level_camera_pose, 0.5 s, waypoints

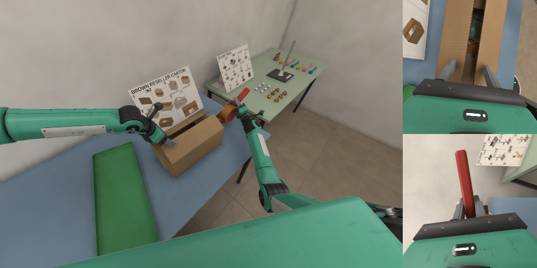R 212 543 749, -32 -21 92, 35 88 32, 22. L -149 509 418, 38 86 33, 66 -1 -75, 68. Base. Head -11 49. Camera 699, 0 75 66, 100 0 0
R553636437468479592535588532022 L463627355538586533566499425068 B500500500 E500500

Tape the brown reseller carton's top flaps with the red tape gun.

R551636436468480593535589531000 L463638354538587533566499425047
